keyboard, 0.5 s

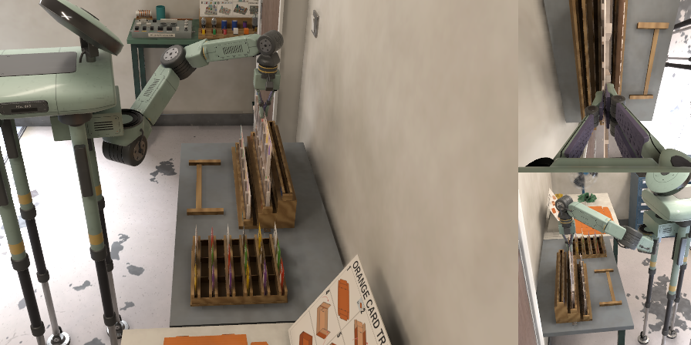R 51 816 1663, -4 100 0, -100 -4 -9, 1. Base. Camera 1108, 2 54 84, 100 -4 0

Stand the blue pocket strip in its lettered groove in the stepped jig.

> d57 f28 s1 l1 x1
